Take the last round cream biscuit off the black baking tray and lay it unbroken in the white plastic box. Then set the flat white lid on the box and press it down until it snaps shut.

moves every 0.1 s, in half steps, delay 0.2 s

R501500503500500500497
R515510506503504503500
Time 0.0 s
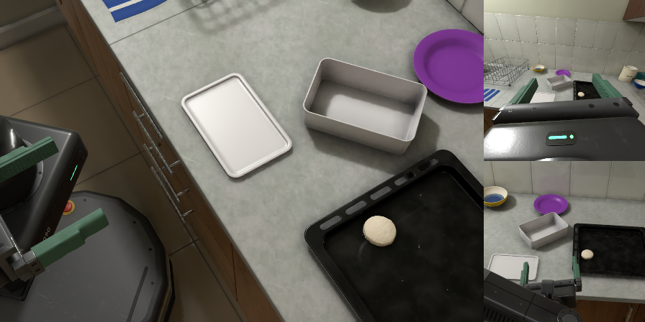C561 R454635324580507559559485421110e387577365

R536526511508510508490
R562544518514518513500
R584562523518524519483
R597572527518528523500
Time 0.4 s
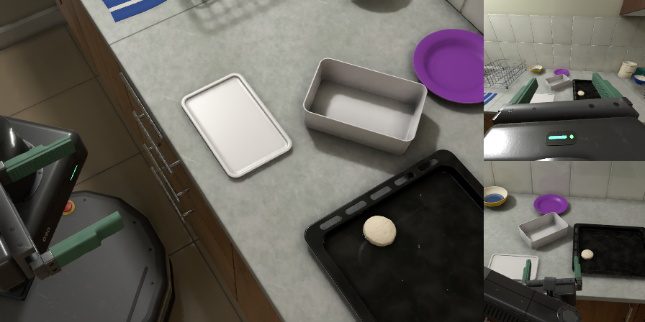C561 R459639325583508555556490418107e387577365

R604578527519528526494
R604580527517528527500
R604582527513530530493
R601582528510530533500
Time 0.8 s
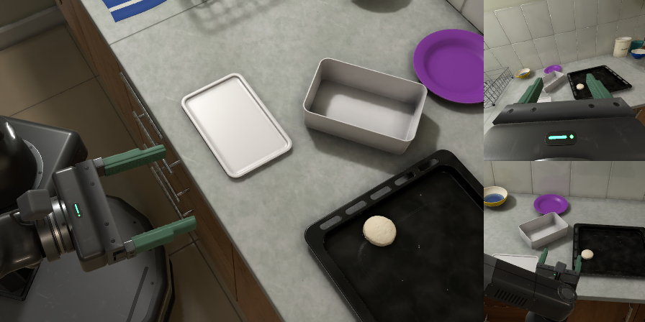C561 R481655331590516540538511408087e391577363

R601584528506532531493
R602582527503534529500
R601582524500536530493
R599582523498540530500
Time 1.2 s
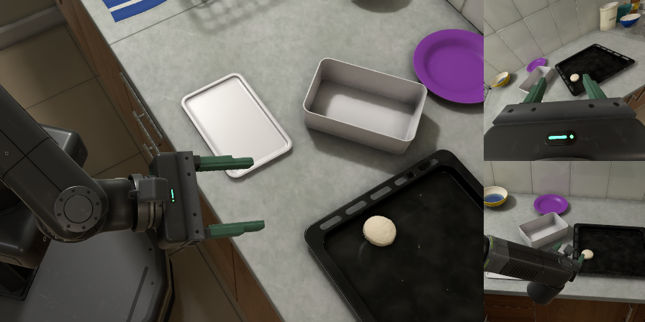C561 R503673337592535520512523404073e400578361

R599580523496546529496
R576564520495540522500
R545536513495524511500
R522520505496516505500e531510494
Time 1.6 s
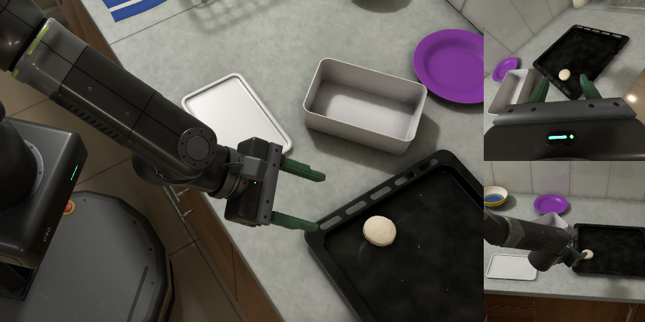C561 R525691343584554493478521405062e418582362

R515512505498512504500e523512486
R513510501498508504500e519510486
R506504501499504502500e511506490
hold
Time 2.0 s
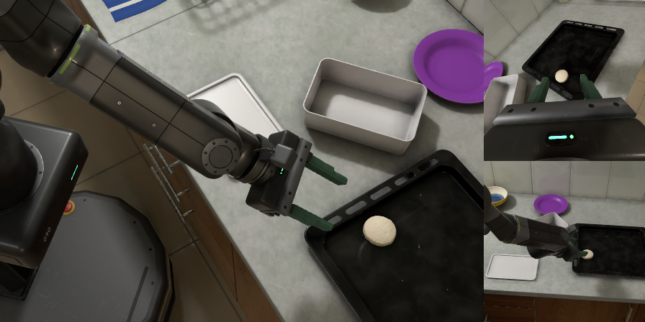C561 R530696344579558482466517408062e427586361

hold
hold
hold
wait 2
R497496501
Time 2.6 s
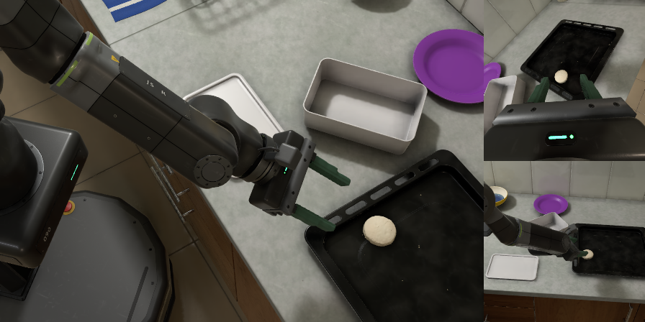C561 R531696344579558480465517408062e428587360

hold
hold
hold
R504508502500502504500
R509518504501506507500e520512494
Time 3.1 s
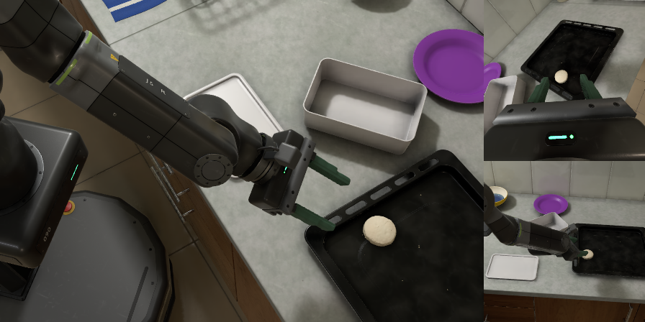C561 R531696344579558480465517408062e428586360

R511520505503506508500e524514491
R511520505504504511500
R511522516504504511500
R512528512502510510500
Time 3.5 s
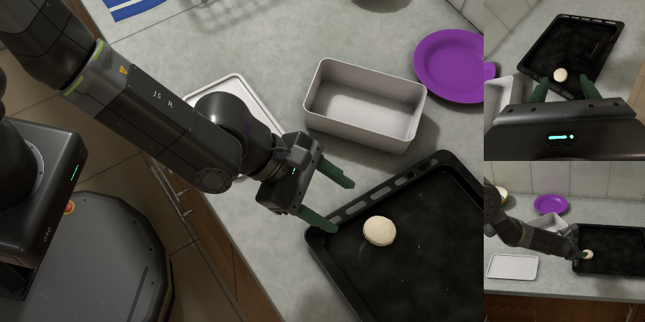C561 R533700345575563479460516410062e432588359

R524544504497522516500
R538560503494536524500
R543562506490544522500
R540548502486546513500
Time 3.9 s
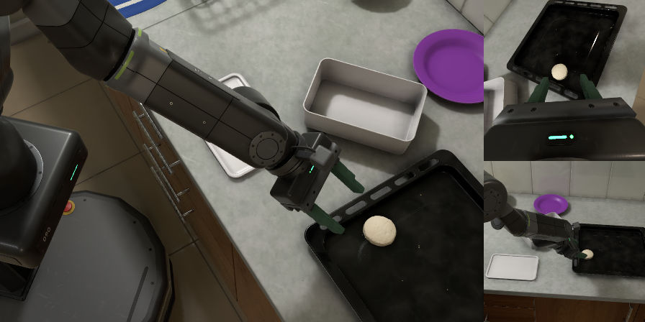C561 R538708347564571471449511415062e439592363

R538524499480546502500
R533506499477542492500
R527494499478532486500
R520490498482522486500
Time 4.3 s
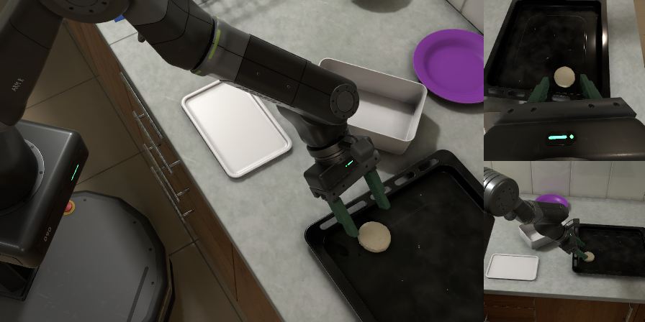C561 R547717347544570444422499437062e457604372

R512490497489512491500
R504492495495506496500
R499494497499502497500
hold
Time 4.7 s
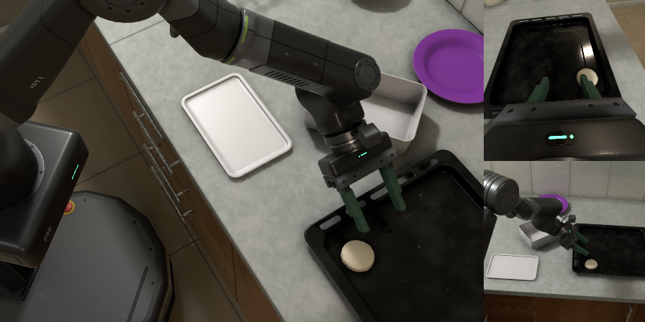C561 R551716346541559430414499449062e464611378

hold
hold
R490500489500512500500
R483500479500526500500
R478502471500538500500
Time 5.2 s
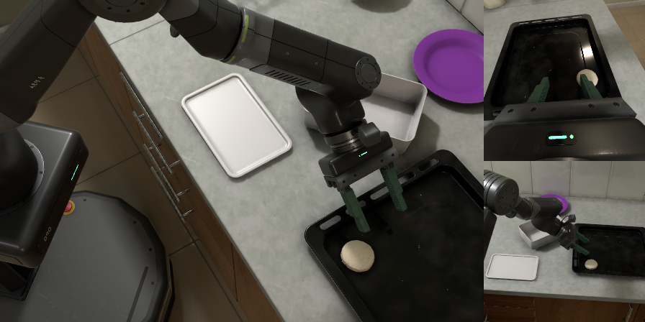C561 R551715346541559430414500449062e464611378

R471504466500546500500
R469502465498550499500
R469500467498548499500
R474500474500538500500
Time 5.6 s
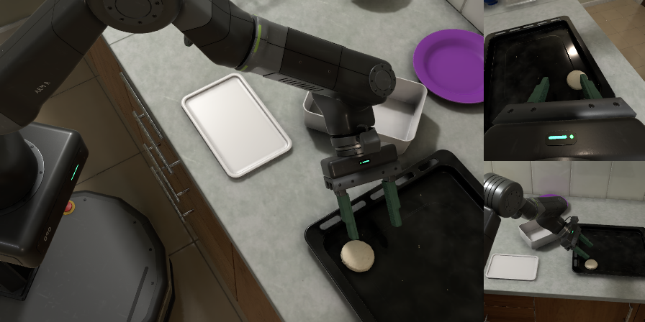C561 R547716341521559422403500474062e467615377

R482500481500526500500
R490500489500516500500
hold
R496498498
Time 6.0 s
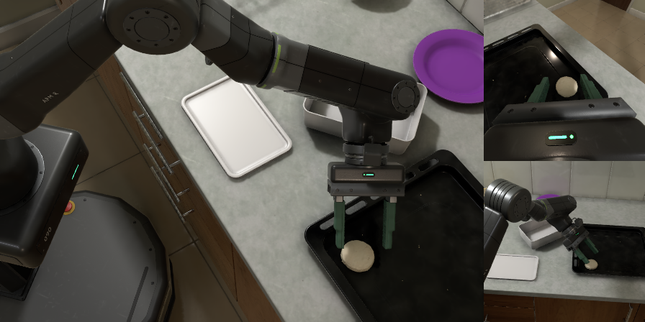C561 R542716335497558419400500503062e472621374

hold
R498498499
hold
hold
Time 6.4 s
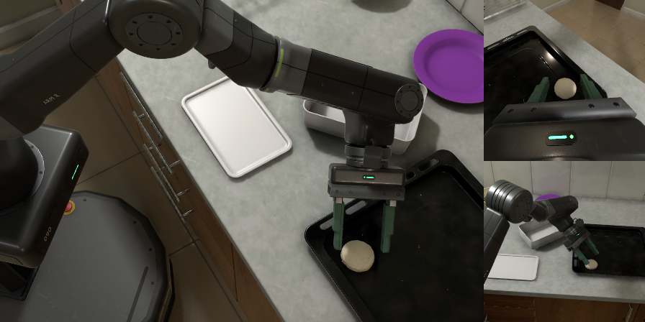C561 R541716334495558419400500506062e472621374

hold
R498512499501502498500
R498526499
R499532497
R498530499
R498516499
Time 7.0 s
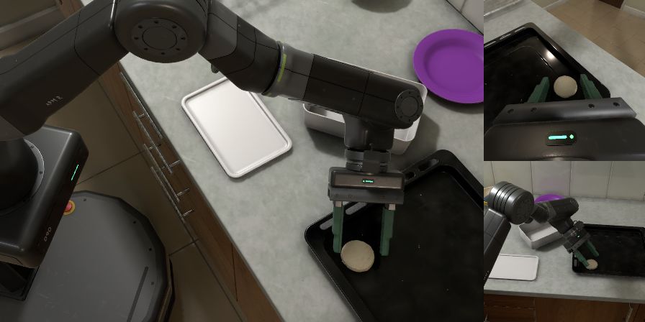C561 R542720334495559419400500507062e473623373

hold
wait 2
R498500499500500500497
hold
hold
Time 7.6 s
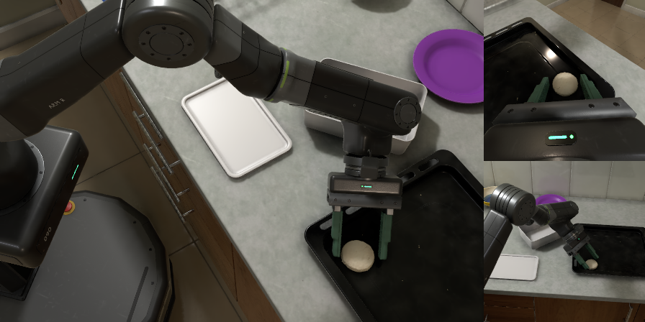C561 R542723334495559419400500507062e475625373

R497498501500500500496
hold
R498498499500500500497
hold
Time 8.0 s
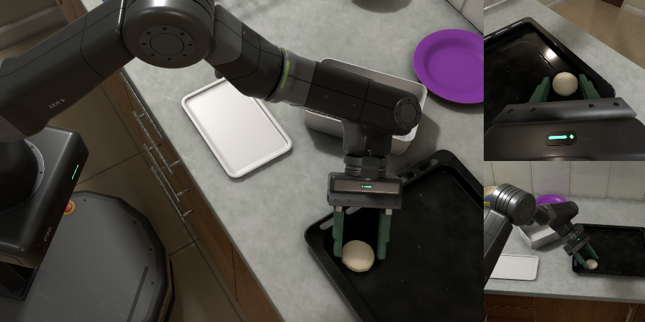C561 R542724334495559419400500507058e475625373

R498498499500500500497
hold
R497498501501500498497
hold
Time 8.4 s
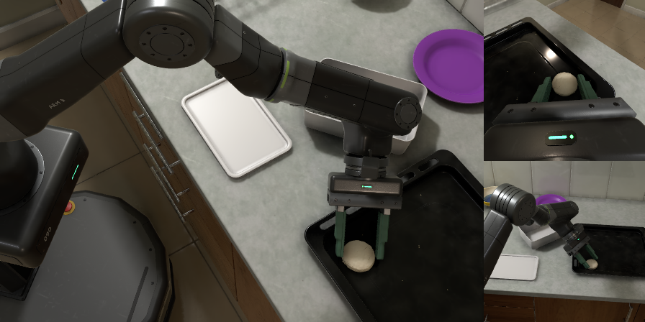C561 R542724334495559419400500507052e475625373

hold
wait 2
R498474504
R500448511500498500500
R501434529500490500500
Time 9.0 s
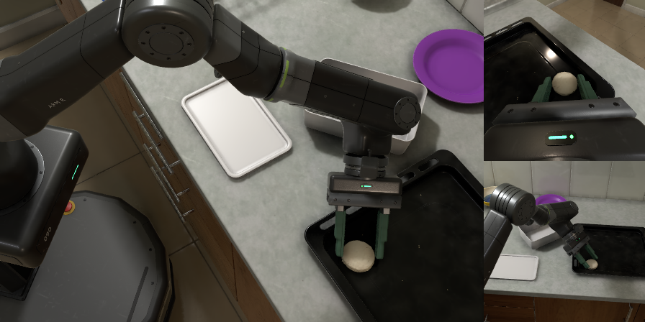C561 R542723334495559419400501507052e475625373

R505436548500478500500
R511444570500462500500
R514458584499450502500
R517466592499444502500
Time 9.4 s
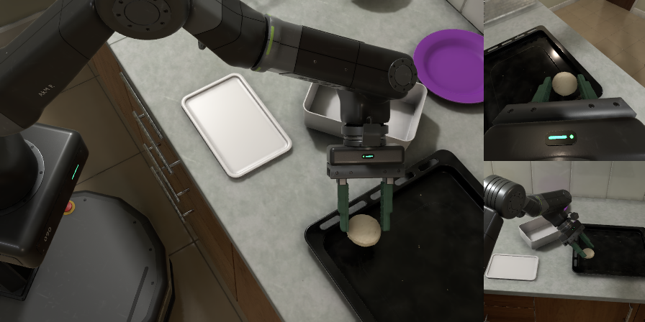C561 R543710342505559419400500494052e469617377

R515470596500442500500
R514474598500442500500
R514478598502444501500
R513486601505444504500
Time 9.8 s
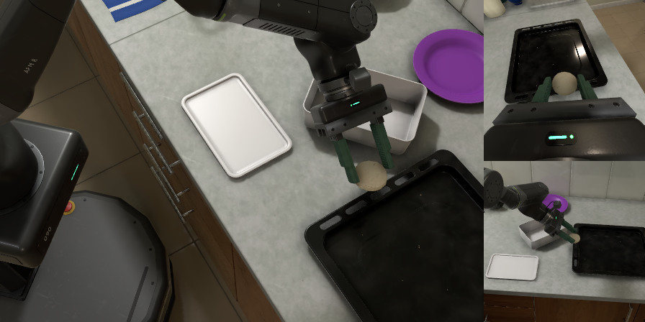C561 R546703363538559428412500453052e458606386

R511492605507444509500
R511498605509446510500
R510500602510450511500
R505502583509460510500
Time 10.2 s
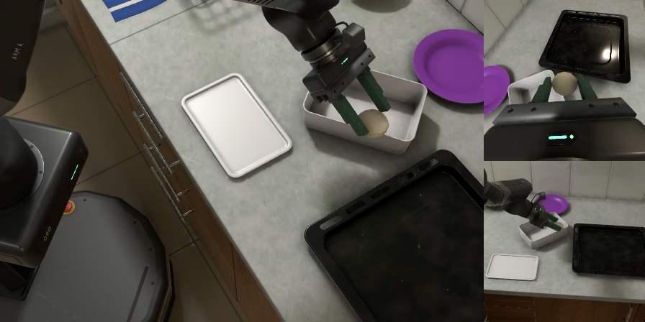C561 R549700386561563452439498421052e449599390

R503502558506470507500
R502502531505482504500
R499500513
hold
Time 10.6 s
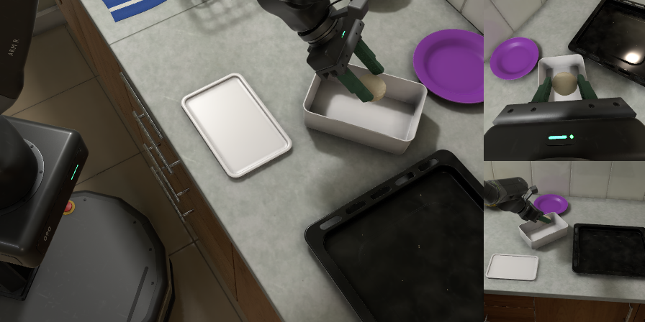C561 R551701403567569472463499407052e447598391

R498498499500498500500
hold
hold
hold
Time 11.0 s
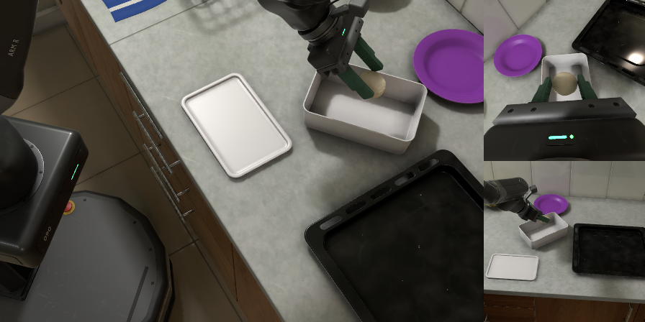C561 R551701404567570474465499406052e447597391

hold
hold
R497498497
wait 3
R496524498506500511500
R496554498510500522500
R499570497509500519500
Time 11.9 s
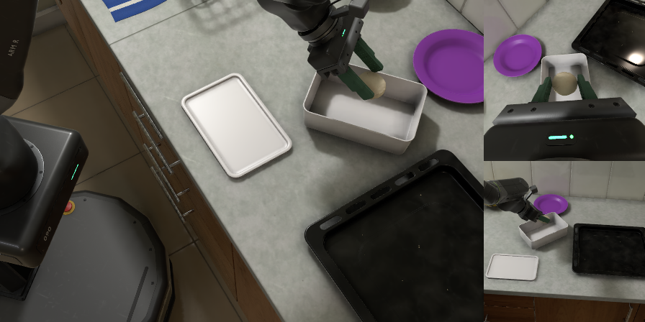C561 R551702404566571475465499406052e447597391

R498570499506500511500
R496558498
R496544498
R496532498
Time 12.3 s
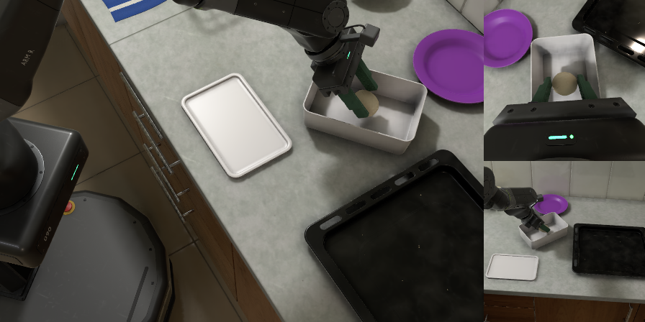C561 R551717403557580479465500406052e455603390

R498522499500500500510
R498512499
hold
hold
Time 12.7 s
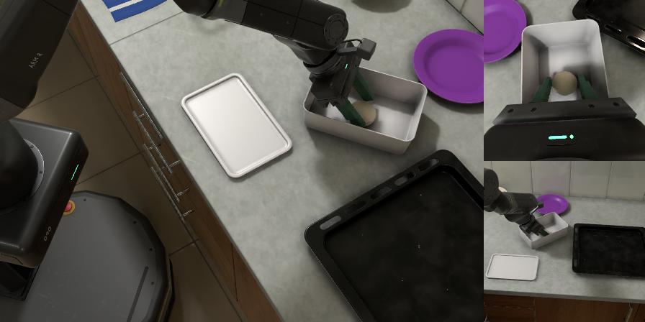C561 R551724403557580479465500406052e459607391

hold
hold
R496470498
R496438498
R494412498497500492500
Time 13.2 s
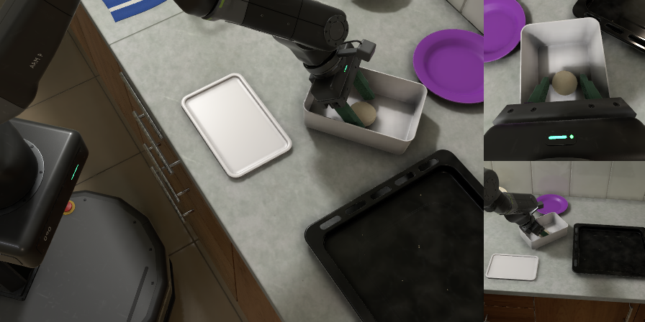C561 R551724403557580479465500406062e459608391

R487406494494502484489
R444426489493514486500
R399456482492526488477
R374480478491532490500
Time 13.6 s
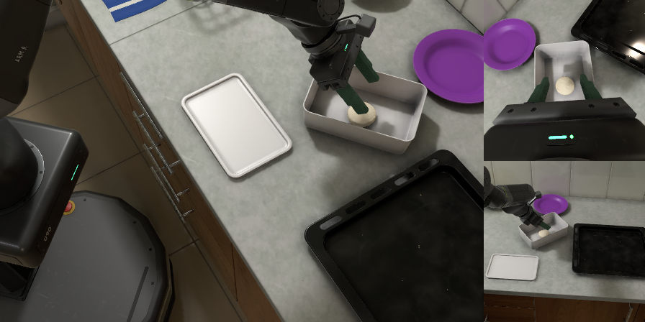C561 R550707403561576477464500407062e450599390

R369494476492534492472
R369506476492536492500
R369516476492534492500
R374528478494532493500
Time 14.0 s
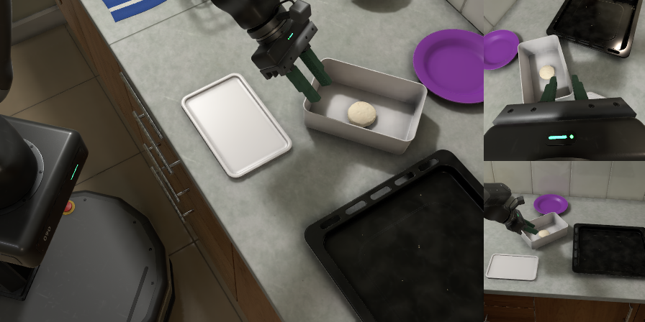C561 R525701399560569460445499417029e434590393

R382536480494532493495
R389542480493532495500
R395546481493530495500
R415540485495524496500
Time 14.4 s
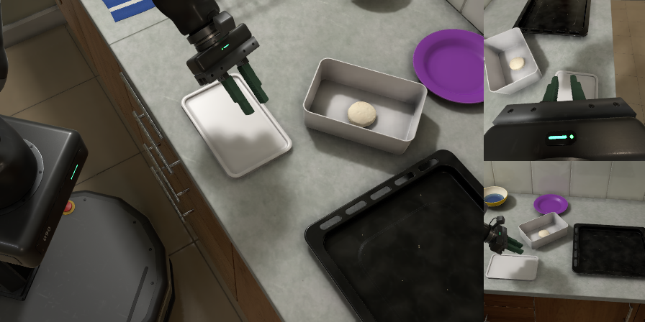C561 R498707394552563443426500432024e428588399

R439528489496518498500
R464516493498510499500
R483506495
R493502497500502500500
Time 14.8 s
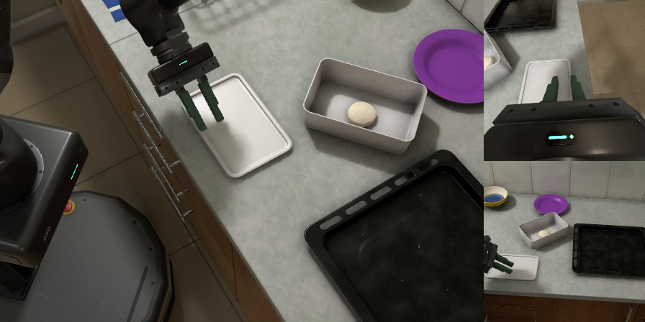C561 R480715391543559432416500446024e431592406

hold
hold
hold
hold
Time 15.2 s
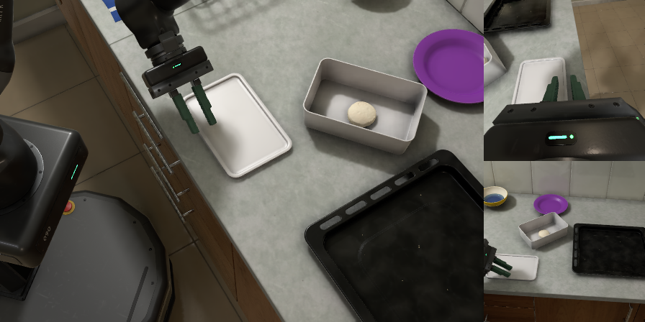C561 R478716390542559431414501448024e431592407

hold
hold
R500500500
hold
R499500497
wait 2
R499516497
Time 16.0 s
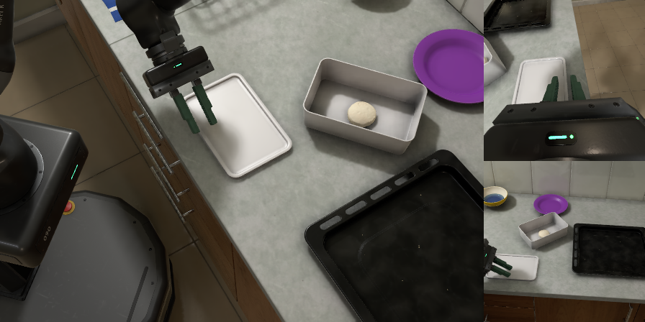C561 R478716390542559431414500448024e431592407

R499532497
R499534497
R498528499
R498522499
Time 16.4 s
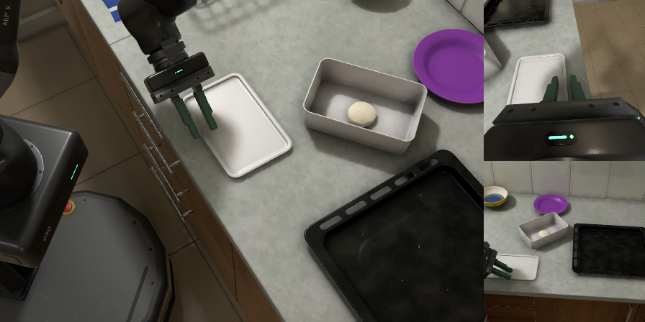C561 R478721390542559431414500448024e434595409

R498514499500500500500
R499506497
hold
hold
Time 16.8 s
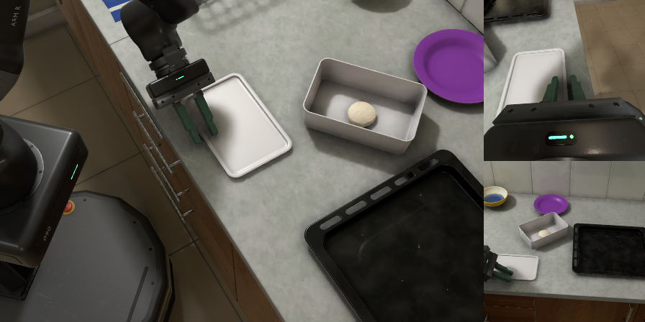C561 R478724390542558431414500448024e438598412

R499502497501500503476
hold
hold
hold
hold
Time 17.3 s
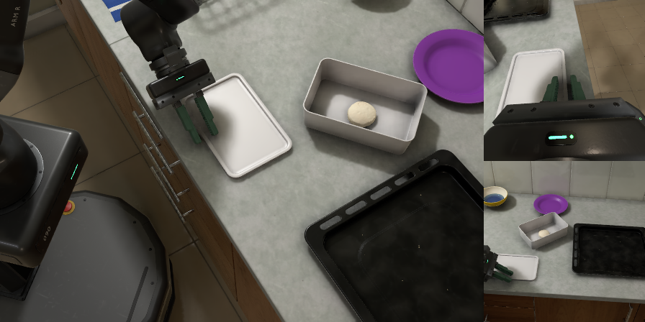C561 R478724390542559431414500448017e438598412

R498502499
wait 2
R499476497
R499446497
R499422497
